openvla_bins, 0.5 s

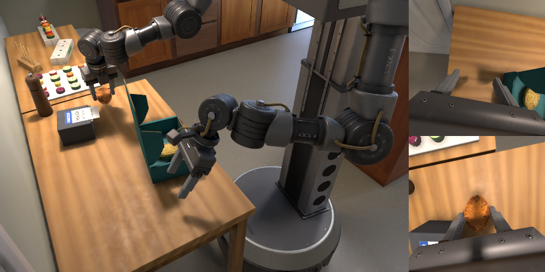R -364 -153 1168, -8 65 75, 84 -36 41, 56. L -65 109 785, -46 78 42, -35 -60 72, 76. Base. Camera 707, -2 -76 -65

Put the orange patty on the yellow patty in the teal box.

137 127 125 125 115 124 122 128 128 128 128 128 128 175 128 128 128
